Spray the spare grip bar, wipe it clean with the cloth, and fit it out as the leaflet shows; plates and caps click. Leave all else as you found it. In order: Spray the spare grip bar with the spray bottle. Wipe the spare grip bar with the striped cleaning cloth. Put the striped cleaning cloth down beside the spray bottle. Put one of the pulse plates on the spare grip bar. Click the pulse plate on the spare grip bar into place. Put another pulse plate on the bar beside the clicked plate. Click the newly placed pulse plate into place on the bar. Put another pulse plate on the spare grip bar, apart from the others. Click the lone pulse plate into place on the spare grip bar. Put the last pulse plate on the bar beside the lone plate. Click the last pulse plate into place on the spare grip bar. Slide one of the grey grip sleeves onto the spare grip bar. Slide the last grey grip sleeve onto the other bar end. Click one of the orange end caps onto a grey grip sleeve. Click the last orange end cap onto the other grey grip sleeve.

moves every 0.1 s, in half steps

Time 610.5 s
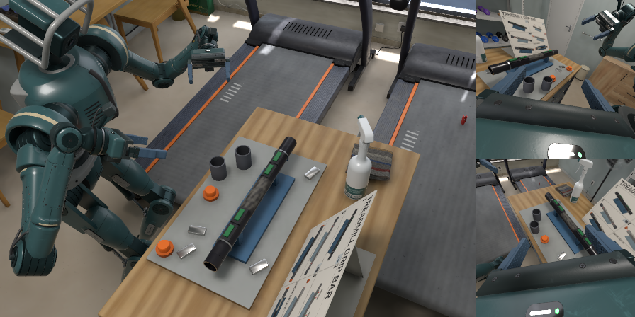C546 R434688444576555535557468424110e365714383 L462707536506516401400495493110e406749608

hold
R500506500 L500506500
R500520500e500520500 L500520500e500518500
R500534500e500534500 L500534500e502536499
R500540500e501540497 L500540500e504544500
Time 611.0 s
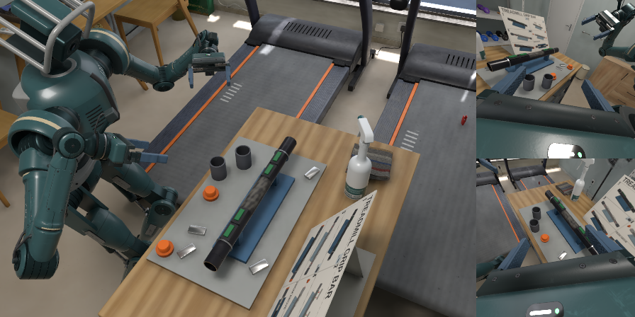C546 R434693444576555535557468424110e365718383 L462712536506516401400494493110e406752608

R500532500e502532499 L500532500e503534501
R500520500e500518500 L500518500e501520502
R500506500
hold
hold
hold
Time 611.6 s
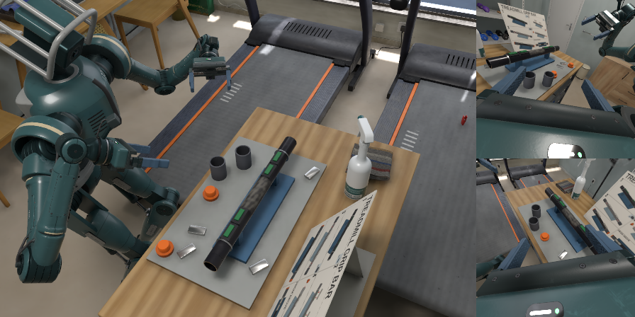C546 R434697444576555535557468424110e365723383 L462715536506516401400495493110e406757608

L509502529508492503500
L517504560516482507500
L525504587521472509500
L529504602525468510500
L532504610528466511500e478456558
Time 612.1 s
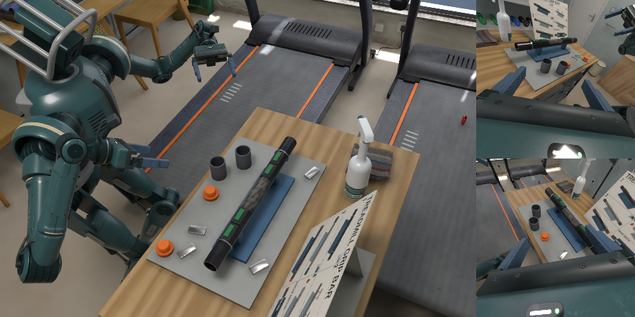C546 R434697444576555535557468424110e365723383 L468716555524533409404491472110e402750619

L531504612528466511500
L531506612528466511500
L531504612528466511500
L531504612527466513500
L530504615528466511500
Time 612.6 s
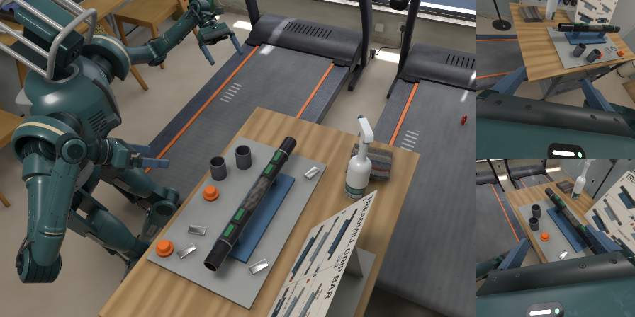C546 R434697444576555535557468424110e365723383 L476717585544556430419492442110e397738632

L528504616528466511500
L526504610526468511500e491452527
L523502592523472510500e497456520
L518500568517480506500
L508500538510488503500
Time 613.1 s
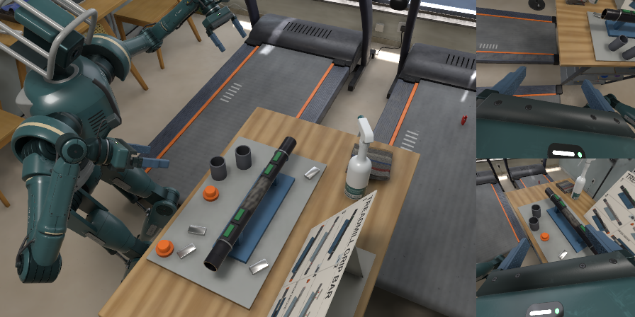C546 R434697444576555535557468424110e365723383 L482718609553572454435500424110e394726639

hold
hold
L502500499
hold
L500500500
B501500494
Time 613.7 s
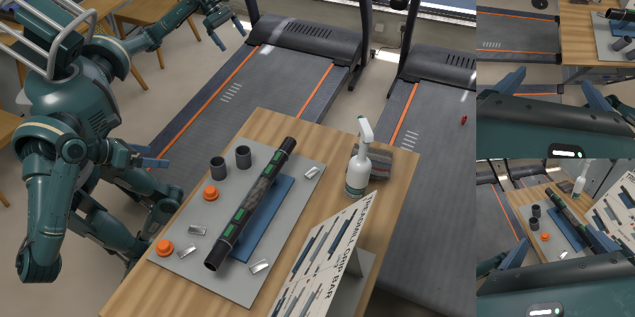C546 R434697444576555535557468424110e365723383 L482718609553572455436500423110e394725639

B503501484
B506502471
B508503459
B510503449
B512503440
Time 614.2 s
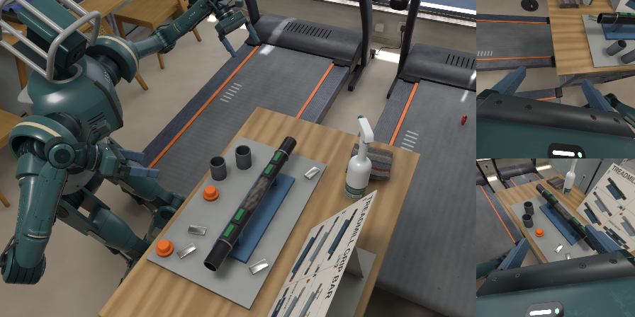C546 R429697435580555526548468418110e353723382 L495718594548572450428500431110e411725633

B514503432
B515504426
B516504422
B516504420
B516504419
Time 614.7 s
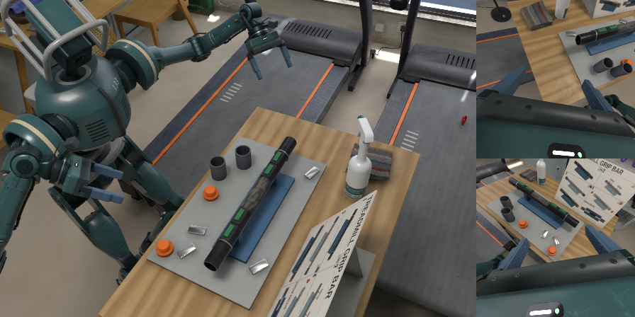C546 R413697417584555503525468409110e326723387 L519718553533572439412500453110e449725613

B516504421
B516504424
B514504429
B513503436
B511503445
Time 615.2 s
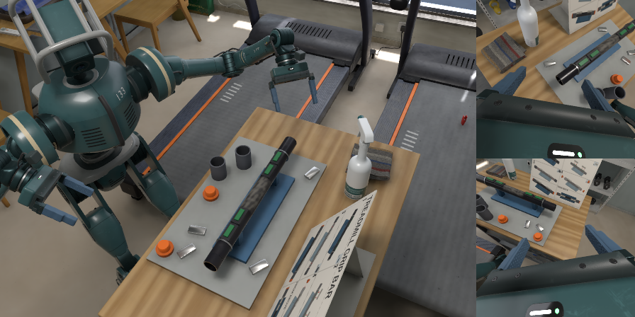C546 R393697404582555481499468405110e301723398 L532718507515572432402500478110e480725584

B509502454
B507502465
B505501477
B502501489
hold
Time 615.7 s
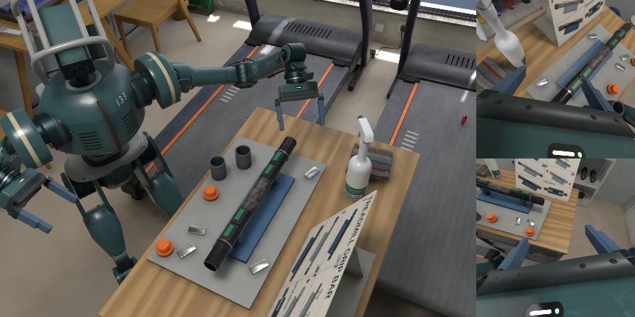C546 R384697400579555472489468406110e291723405 L533718486507572431401500489110e490725569

hold
hold
hold
hold
E501500
E514502
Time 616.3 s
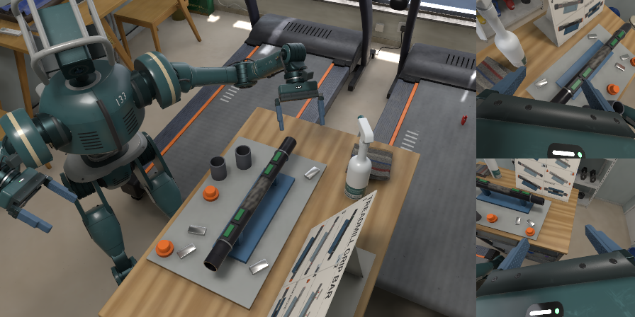C546 R384697401579555472489468406110e292723405 L533718487507572431401500489110e490725569

E542507
E576512
E602516
E610518
E598516
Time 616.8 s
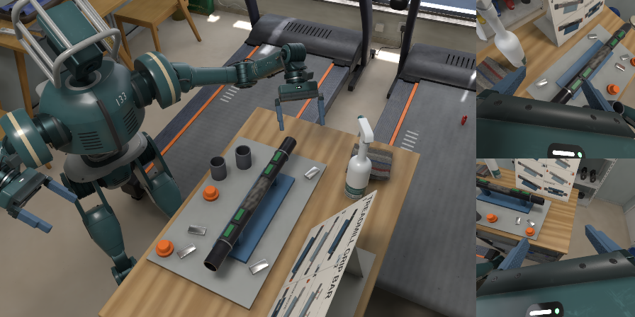C546 R384697401579555472489468406110e292723405 L533718487507572431401500489110e490725569

E567511
hold
hold
hold
hold
hold
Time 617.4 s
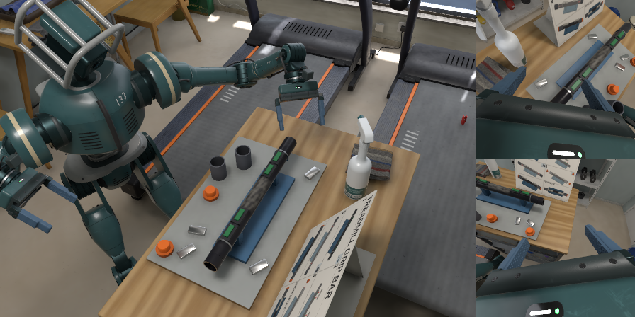C546 R384697401579555472489468406110e292723405 L533718487507572431401500489110e490725569

hold
L507498491498486497478
L515496482495470491500
L522492475491456489500
L527490470489450486500
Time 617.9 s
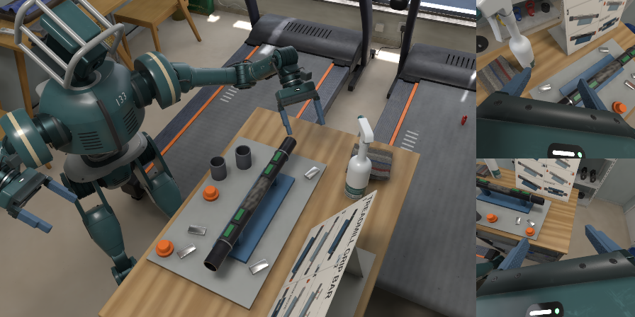C546 R384697401579555472489468406110e292723405 L536717483528568432406505466088e489727569

L527490470488446484500
L527490470488444484500e507496491
L525488471486444485500e514490480
L526490473487444487500e520492467
L525490476489444486500e523504445
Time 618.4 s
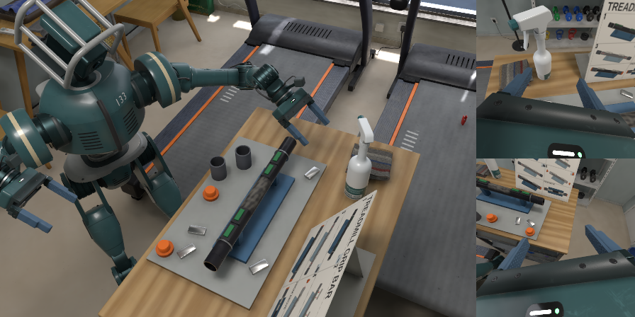C546 R384697401579555472489468406110e292723405 L543715475567556451435511425088e492725565

L526490477489444486500
L523488477488446484500
L521490476489448486500e521498422
L516490479490454487500e528452453
L512492486492464491500e529422478
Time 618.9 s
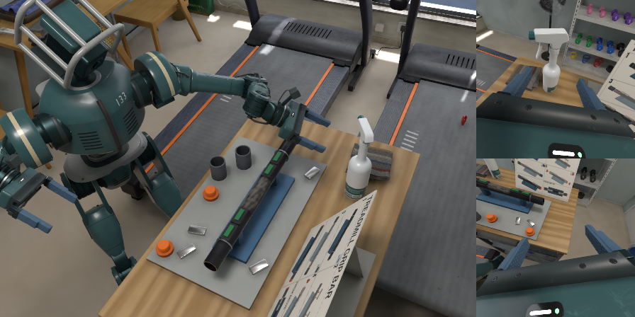C546 R384697401579555472489468406110e291723405 L548712469588543479473509404088e498724547

L511496491493468492500e525418483
L511498491493468492500e520422472
L511498487493466492500e516430456
L511496484492462491500e511440440
L511494484494462490500e506452436
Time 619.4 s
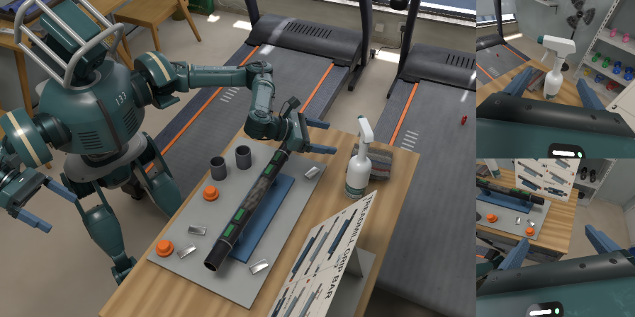C546 R384697401579555472489468406110e291723405 L551710466594534509509502400088e503705538

L509496488495466491500e502468436
L504498491497478495500e499482456
L501498495
L500500500500498500500
L500500500
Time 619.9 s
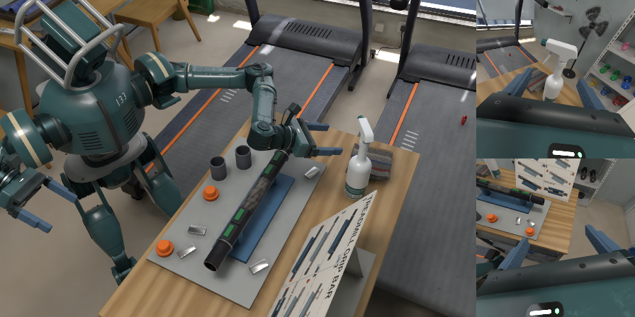C546 R384697401579555472489468406110e291723405 L552710465593531521522500403088e503700528

hold
hold
hold
L520518507500502500500e502494515
L548534514500504500500e503488524
Re500500500 L578540521500506500500e501478530
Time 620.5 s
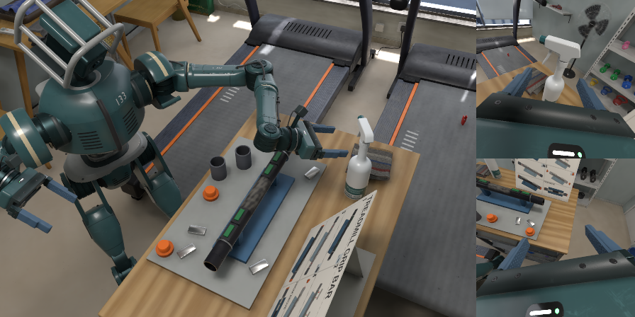C546 R384697401579555472489468406110e291723405 L559714467593531520521500402088e503699530

L595536523499506498500e500480523
L597524522499506498500
L584510515500506500500
L555502509
L528500504
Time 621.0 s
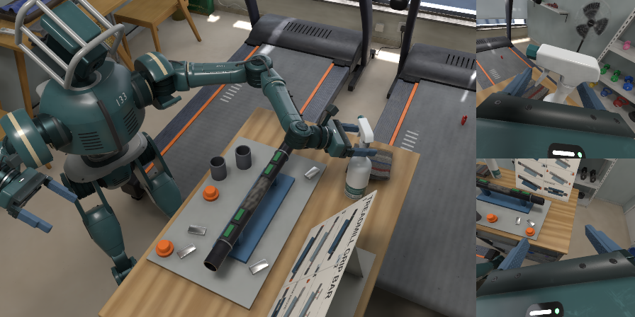C546 R384697401579555472489468406110e291723405 L579718471594531516517500401088e503697534

L512500500
hold
hold
L498498501500500500470
hold
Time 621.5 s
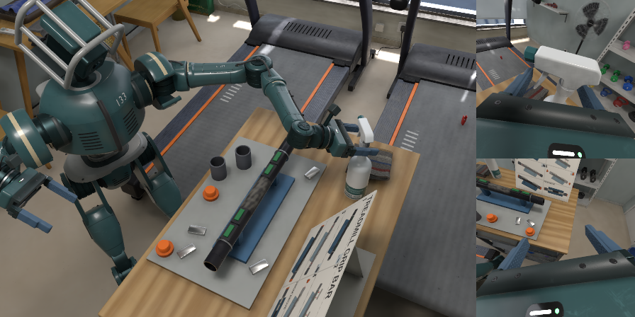C546 R384697401579555472489468406110e291723405 L580718471594531516517500401080e503698533

L500500500
hold
hold
hold
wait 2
L495478496498502501500
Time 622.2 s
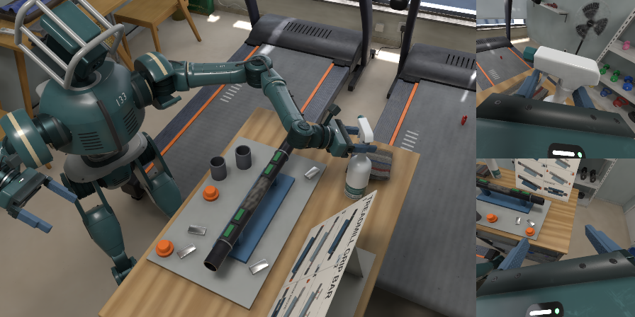C546 R384697401579555472489468406110e291723405 L580718471594531516517500401060e503698533

L485454490496504500500
L460434472492504498500
L432436457489506497500
L418444444489508497500
L415452443487508498500e497476476
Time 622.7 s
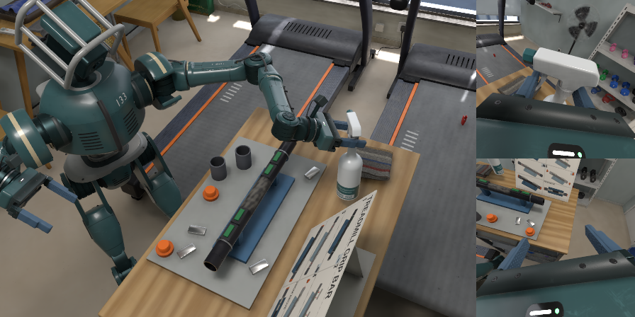C546 R384697401579555472489468406110e291723405 L568706463595531509512494401060e503694532

L414458442486506497500e494462471
L412462438486508497500e490446464
L412468438487508498500e486442462
L412470438487508498500e481438456
L414478435487508498500e477442449
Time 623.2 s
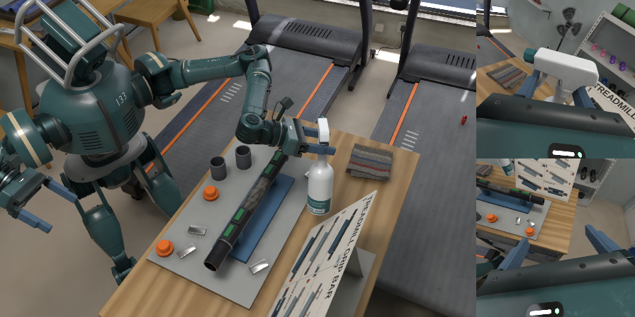C546 R384697401579555472489468406110e291723405 L545697447596529499504482402060e500681523

L416482429486508499500e471448440
L418488425486506499500e468456435
L419492423487506498500e465466430
L422498420487508498500e463474429
L426502418487508498500e463488429
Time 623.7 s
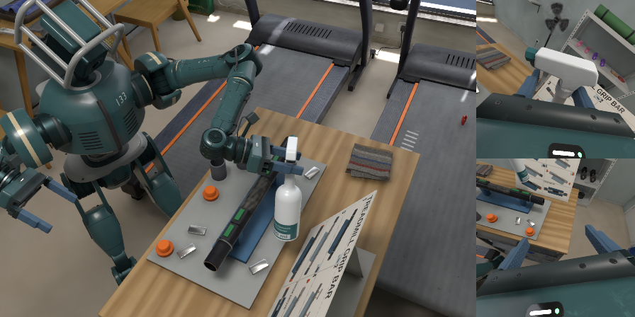C546 R384697401579555472489468406110e291722405 L524694427596527490498472404060e491670505

L428506417486508499500e460498426
L428510415486508499500e452494426
L432514413487510498500e447498427
L434514413486508497500e446510429
L436518412486508499500e448526428
